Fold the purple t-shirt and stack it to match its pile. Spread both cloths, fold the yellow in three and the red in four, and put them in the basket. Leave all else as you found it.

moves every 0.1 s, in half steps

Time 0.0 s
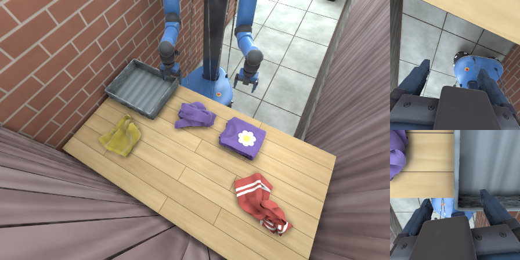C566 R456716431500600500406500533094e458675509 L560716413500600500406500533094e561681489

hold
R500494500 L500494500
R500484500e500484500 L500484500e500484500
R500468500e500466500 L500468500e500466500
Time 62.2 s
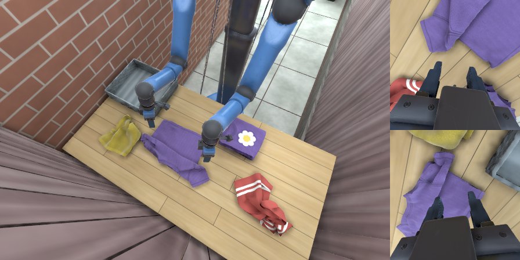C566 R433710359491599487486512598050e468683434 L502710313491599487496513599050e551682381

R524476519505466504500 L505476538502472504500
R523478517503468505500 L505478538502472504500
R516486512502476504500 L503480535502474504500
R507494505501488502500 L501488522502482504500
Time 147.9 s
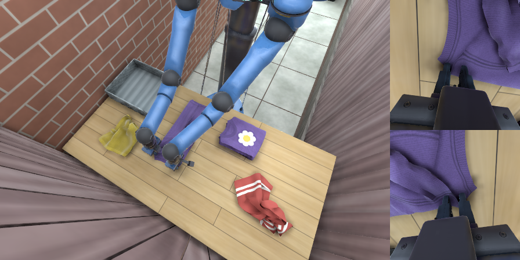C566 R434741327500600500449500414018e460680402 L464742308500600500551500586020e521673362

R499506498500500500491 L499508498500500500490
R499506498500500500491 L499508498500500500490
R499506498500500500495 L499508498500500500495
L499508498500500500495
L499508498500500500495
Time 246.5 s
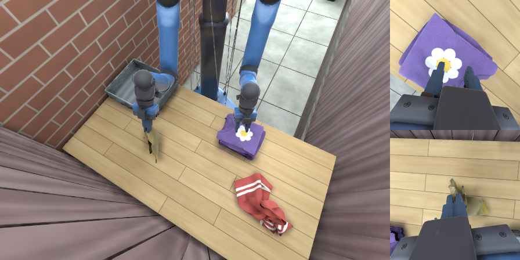C566 R439680332489586451403501525004e455688414 L547707343500595469400500501040e564695426

R580484489492484502500
R580484489492484502500
R580482489494484501500
R580482489494484501500
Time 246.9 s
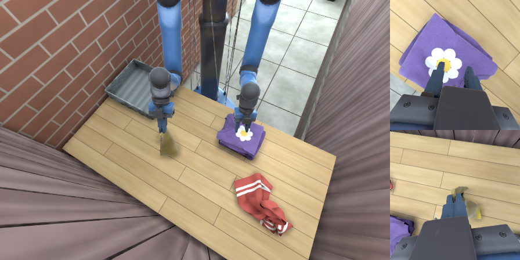C566 R457676329493583445401501514004e462688413 L547707343500595469400500501040e564695426

R580482489491484500500
R581484490491486500500
R581484490492486502500
R564486493494486501500
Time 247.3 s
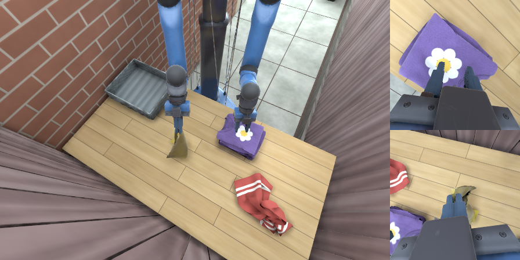C566 R475673327498580440400500504004e469688413 L547707343500595469400500501040e564695426

R532492496496492500500
hold
hold
hold
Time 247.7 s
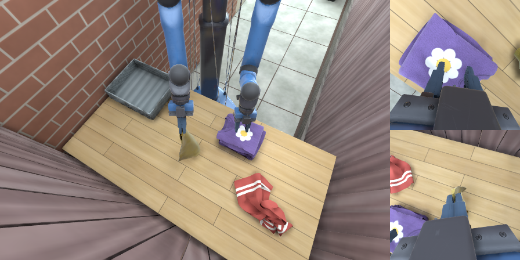C566 R477672326499579439400500502004e471688413 L547707343500595469400500501040e564695426

R500498500
hold
R500496500 L500498500
R500490500e500490500 L500490500e499490498
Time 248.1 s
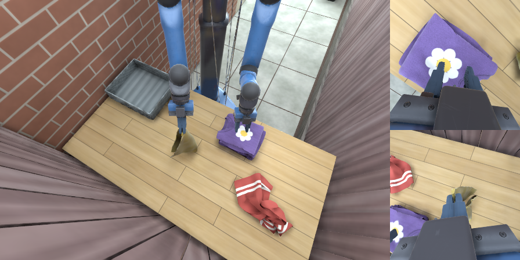C566 R477672326499579439400500502004e471687412 L547707343500595469400500501040e564695426

R500478500500498500500e500478500 L498476501e500476500
R501466502e500464500 L498464501e500464500
R499456503e501458497 L501456502e499458498
R501446502e501454493 L501448502e499456494
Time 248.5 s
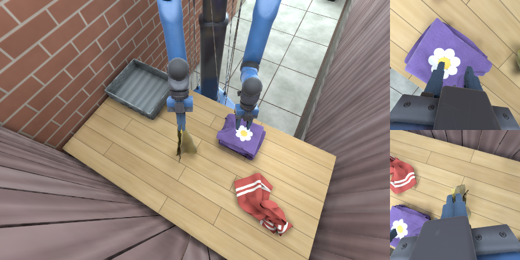C566 R477664326499579439400500501004e471680412 L547698343500595469400500501040e563688426

R500448500e501454493 L500450500e499458494
R500458500e501458497 L500458500e499458498
R500462500e500460500 L500460500e500460500
R500462500e501462502 L500462500e500460500
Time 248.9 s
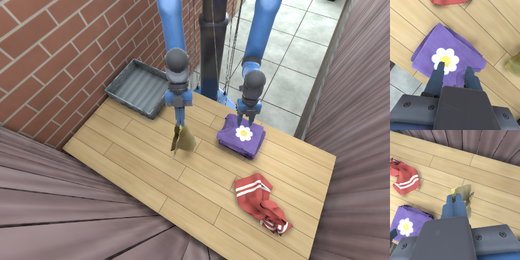C566 R477654326499579439400500501004e471671411 L547689342500595469400500501040e563678425

R501460502e500460500 L500460500e500460500
R499460503e500460500 L501460502e500460500
R501462502e501462502 L501462502e500460500
R500462500e501462502 L500462500e500460500
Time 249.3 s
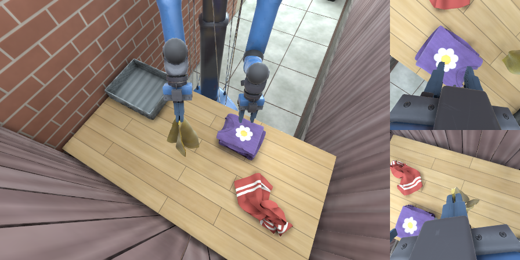C566 R477645326499579439400500501004e471662411 L547680343500595469400500501040e563670425

R500462500e500460500 L500462500e500460500
R500460500e500460500 L500460500e500460500
R500460500e500460500 L501460502e500460500
R500460500e500460500 L501460502e500460500
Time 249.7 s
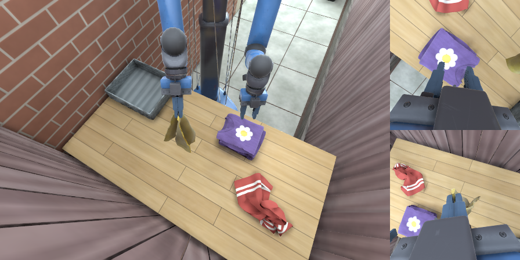C566 R477636326499579439400500501004e471653411 L547671343500595469400500501040e563661425

R501460502e500460500 L498462501e500460500
R501464502e500462504 L498466501e499460503
R500476500e499468510 L500474500e501466506
R500488500
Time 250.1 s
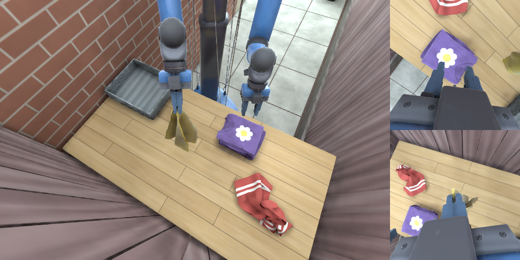C566 R477630326499579439400500501004e471645412 L547665343500595469400500501040e563653426

hold
hold
L500496500
R500498500
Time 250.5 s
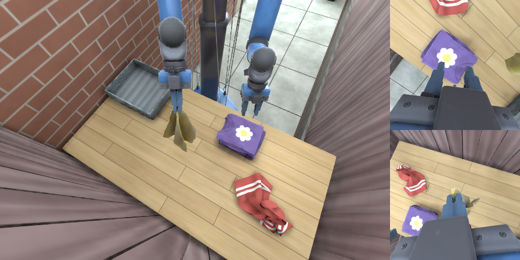C566 R477630326499579439400500501004e471645413 L547665343500595469400500501040e564652426

hold
hold
hold
hold
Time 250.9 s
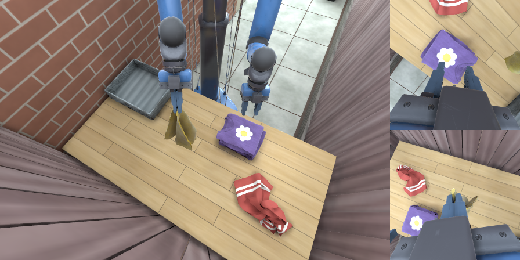C566 R477630326499579439400500501004e471645413 L547665343500595469400500501040e564652426

hold
hold
hold
hold
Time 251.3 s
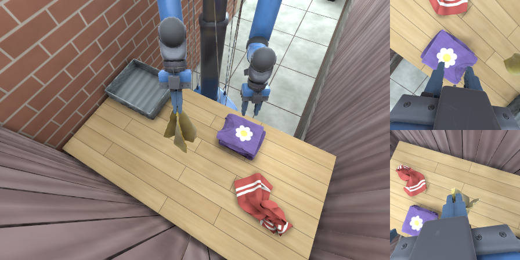C566 R477630326499579439400500501004e471645413 L547665343500595469400500501040e564652426

hold
hold
hold
hold
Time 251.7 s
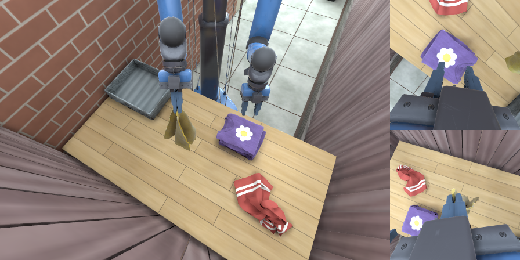C566 R477630326499579439400500501004e471645413 L547665343500595469400500501040e564652426

hold
hold
hold
hold
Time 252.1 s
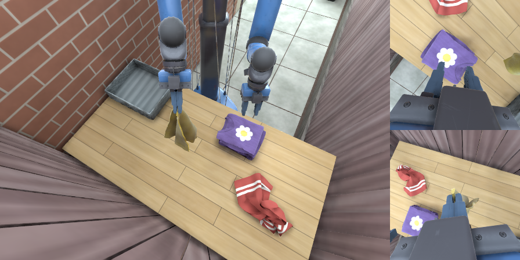C566 R477630326499579439400500501004e471645413 L547665343500595469400500501040e564652426

hold
hold
hold
hold
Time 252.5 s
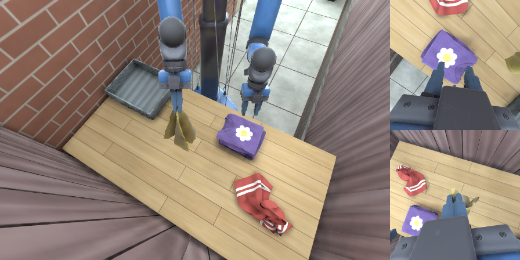C566 R477630326499579439400500501004e471645413 L547665343500595469400500501040e564652426

hold
hold
hold
hold
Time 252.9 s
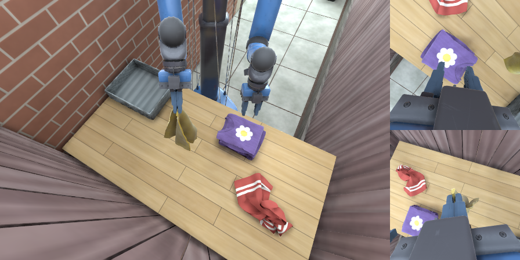C566 R477630326499579439400500501004e471645413 L547665343500595469400500501040e564652426

hold
hold
hold
hold
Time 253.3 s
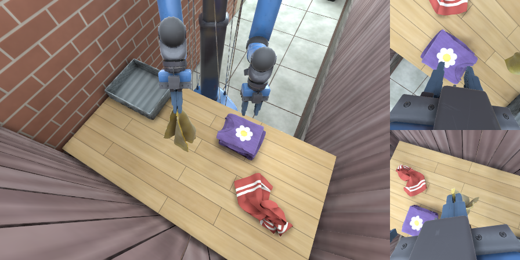C566 R477630326499579439400500501004e471645413 L547665343500595469400500501040e564652426

hold
hold
hold
hold
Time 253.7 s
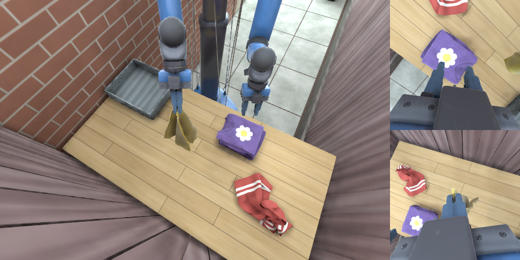C566 R477630326499579439400500501004e471645413 L547665343500595469400500501040e564652426

hold
hold
hold
hold
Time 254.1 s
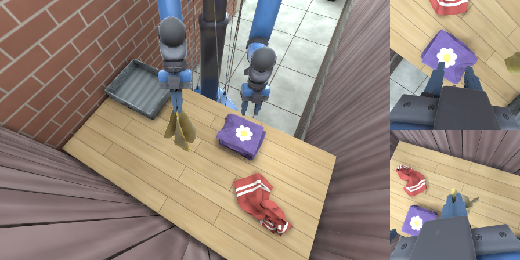C566 R477630326499579439400500501004e471645413 L547665343500595469400500501040e564652426

hold
hold
B498502496
B495508488
B490516478
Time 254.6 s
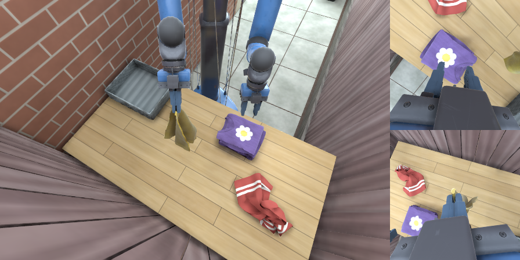C566 R475630327499579439400500503004e471645414 L545665343499595469400500503040e564652426

B486523468
B482530459
B479535451
B476539446
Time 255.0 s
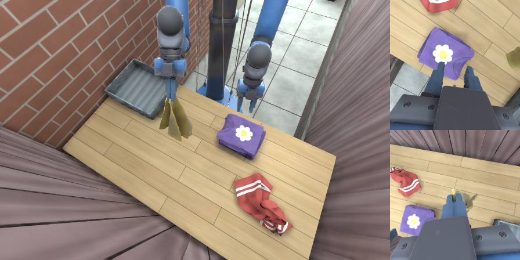C566 R470630341491579440401500515004e476645427 L542665348496595469401500515040e570652428

B475541442
B475542440
R499500498500502500500 B476542440
B477540443
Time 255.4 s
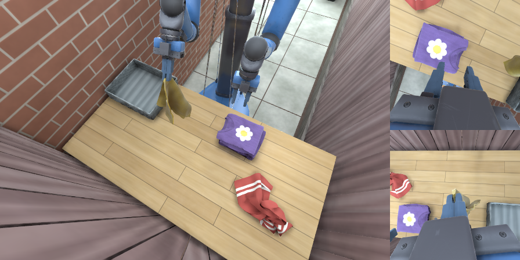C566 R465630362481579442405500532004e486645446 L537665356490595470405500532040e579652430

B478538447
B480533452
B482528459
B486521469
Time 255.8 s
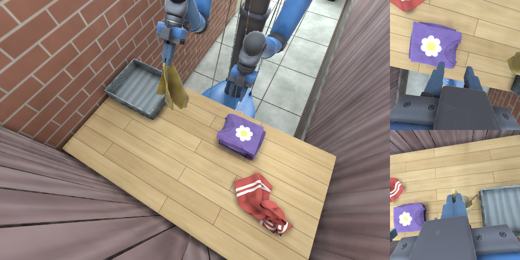C566 R464630380472579446411500546004e497645460 L534665363485595472411500546040e586652430

B491515479
B496507489
hold
hold
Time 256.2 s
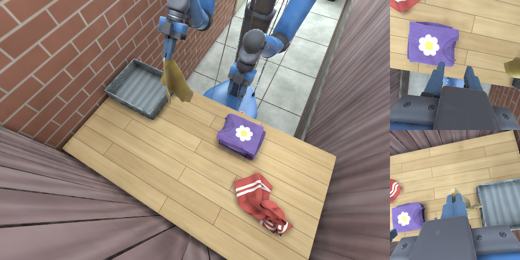C566 R464630385470579447413500550004e500645463 L533665365484595473413500550040e588652430

hold
hold
hold
hold
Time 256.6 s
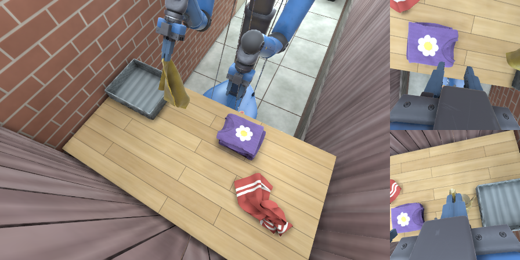C566 R463630384470579447413500550004e500645463 L532665365485595473413500550040e588652430

hold
hold
hold
hold
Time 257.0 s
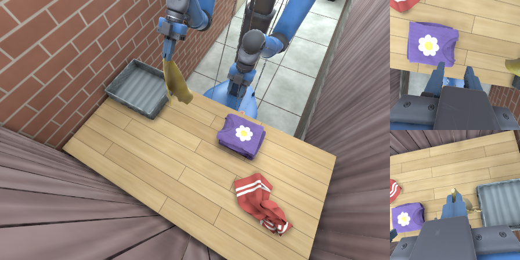C566 R464630384470579447413500550004e500645463 L533665365485595473413500550040e588652430

hold
hold
hold
hold
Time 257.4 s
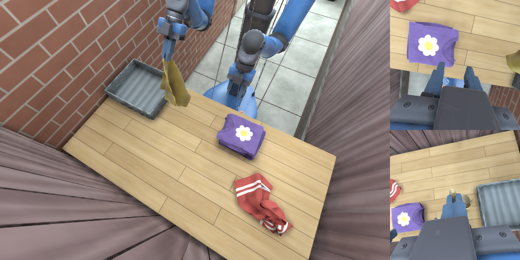C566 R464630385470579447413500550004e500645463 L533665365485595473413500550040e588652430

hold
hold
hold
hold
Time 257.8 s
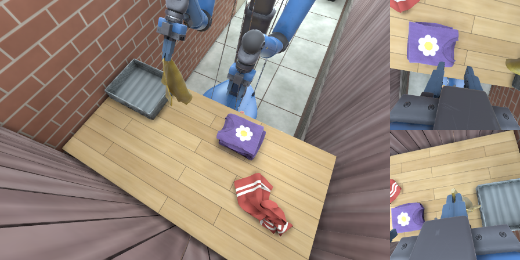C566 R463630384470579447413500550004e500645463 L532665365485595473413500550040e588652430

hold
hold
hold
hold
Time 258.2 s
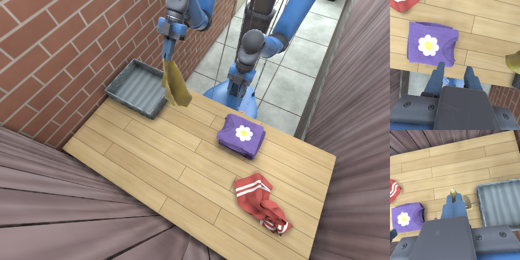C566 R464630385470579447413500550004e500645463 L533665365485595473413500550040e588652430

hold
hold
hold
hold
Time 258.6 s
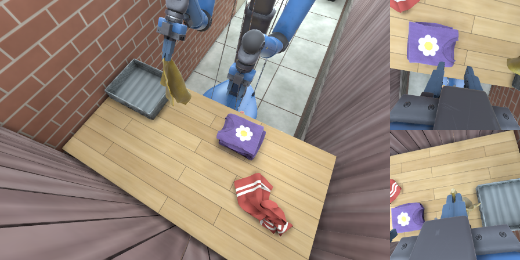C566 R463630384470579447413500550004e500645463 L533665365485595473413500550040e588652430

hold
hold
hold
hold
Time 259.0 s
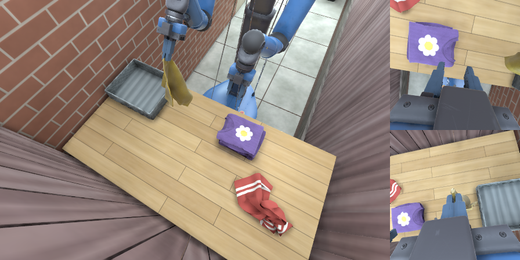C566 R463630384470579447413500550004e500645463 L533665365485595473413500550040e588652430

hold
hold
hold
hold
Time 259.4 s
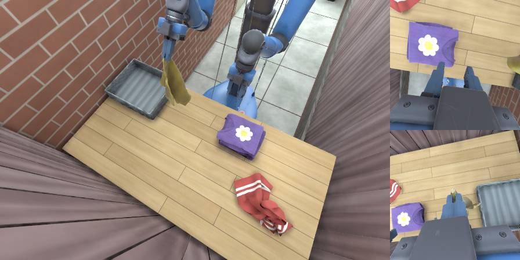C566 R463630384470579447413500550004e500645463 L533665365485595473413500550040e588652430

hold
hold
hold
hold
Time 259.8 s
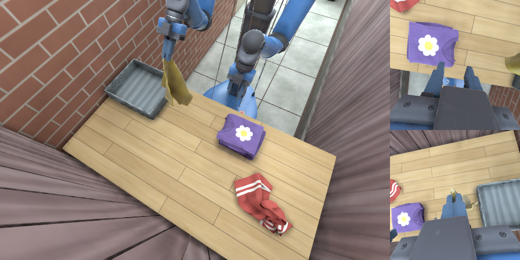C566 R463630384470579447413500550004e500645463 L533665365485595473413500550040e588652430

hold
hold
hold
hold
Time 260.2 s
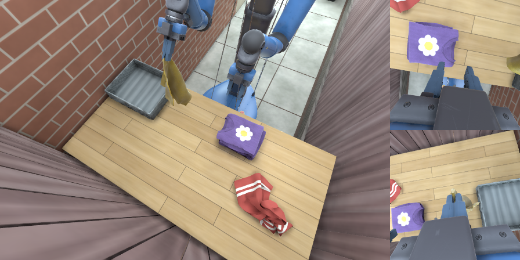C566 R463630384470579447413500550004e500645463 L533665365485595473413500550040e588652430

hold
hold
hold
hold
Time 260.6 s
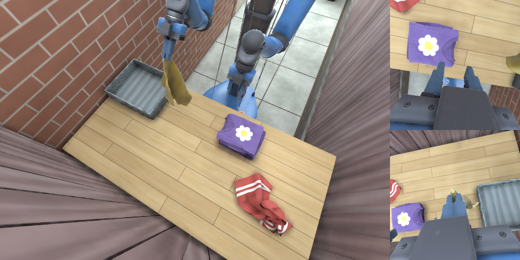C566 R463630384470579447413500550004e500645463 L533665365485595473413500550040e588652430

hold
hold
hold
hold
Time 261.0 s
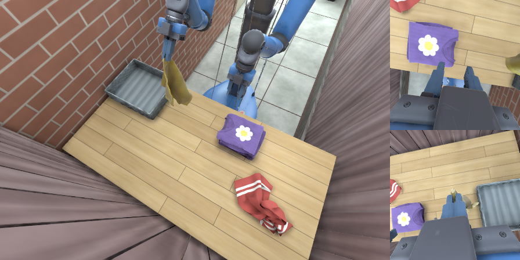C566 R463630384470579447413500550004e500645463 L533665365485595473413500550040e588652430

hold
hold
hold
hold
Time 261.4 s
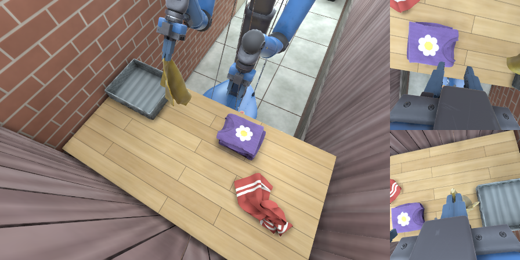C566 R463630384470579447413500550004e500645463 L533665365485595473413500550040e588652430

hold
hold
hold
hold
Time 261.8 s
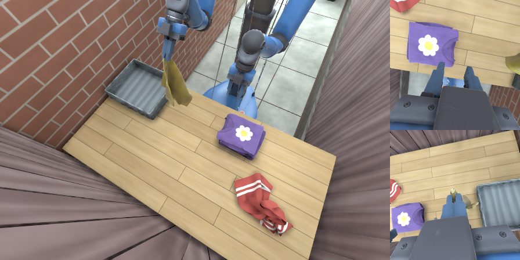C566 R463630384470579447413500550004e500645463 L533665365485595473413500550040e588652430

hold
hold
hold
hold
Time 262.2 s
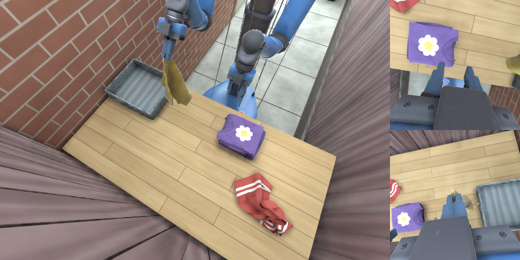C566 R463630384470579447413500550004e500645463 L533665365485595473413500550040e588652430

hold
hold
hold
hold
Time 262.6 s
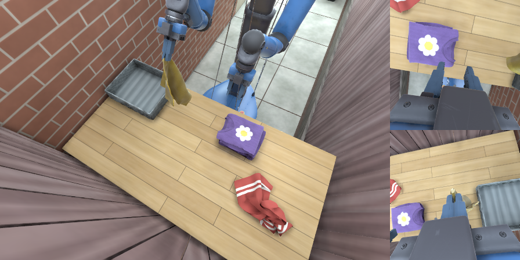C566 R463630384470579447413500550004e500645463 L533665365485595473413500550040e588652430

hold
hold
hold
hold
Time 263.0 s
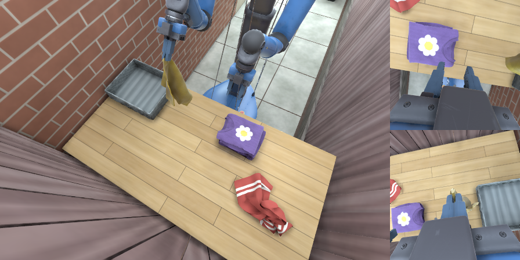C566 R463630384470579447413500550004e500645463 L533665365485595473413500550040e588652430

hold
hold
hold
hold
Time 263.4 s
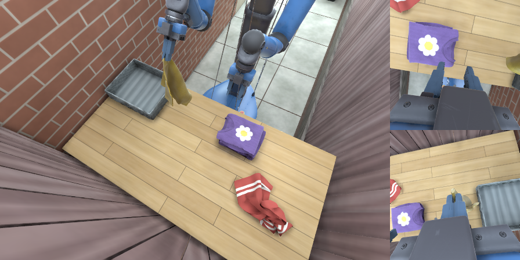C566 R463630384470579447413500550004e500645463 L533665365485595473413500550040e588652430

hold
hold
R500498500500498500500 L487502498497510504515
R500498500500494500500 L476504497493522508500
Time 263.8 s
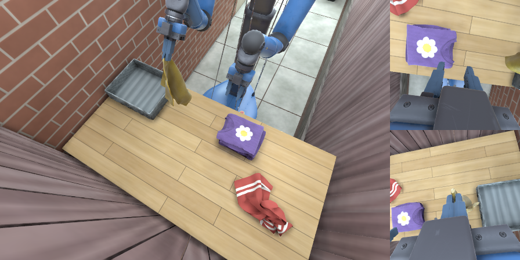C566 R464630384471579446412500548004e500645463 L531665365481594473416499554040e588652430

R500500500500492500500 L471506497493526508500
R501500502500492500500 L470506496493526508500
R501500502500492500500 L470506496492526511500
R500498500500492500500 L471506497492526511500
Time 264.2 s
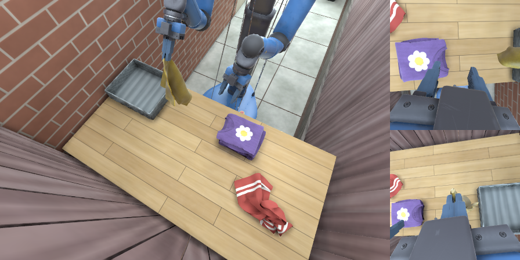C566 R463630385474579445409500542004e499645464 L524667364469591472429497570055e589653431

R500498500500492500500 L471504497493526508500
R500500500500492500500 L471504497493524508500
R500500500498492501500 L471506497494524510500
R500498500498492501500 L471506497494526510500
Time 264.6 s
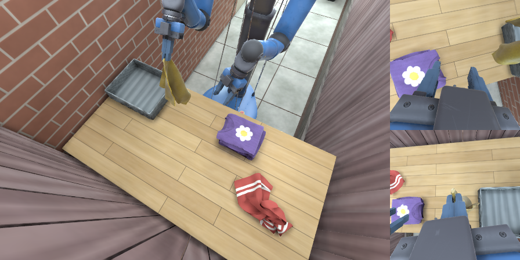C566 R463630384477579443407500537004e498645464 L518668363458587475444496583055e590653431

R501498502500492500500 L471506497491526509500
R501500502500490500500 L471504497491526509500
R500500500500490500500 L472504499494526510500
R500500500500492500500 L472504499494524510500
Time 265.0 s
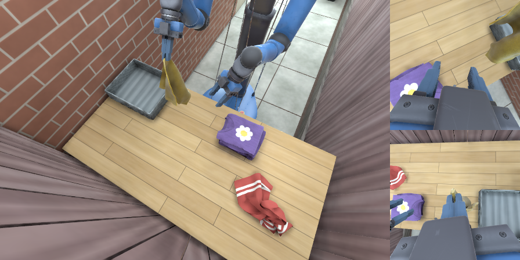C566 R463630384481579441405500531004e497645465 L511669363447582480462498592055e590653430

R500498500500492500500 L471506497491524509500
R500498500500490500500 L470506498492526511500
R500498500500490500500 L464506501498526513500
R501500502500492500500 L459508504500526513500
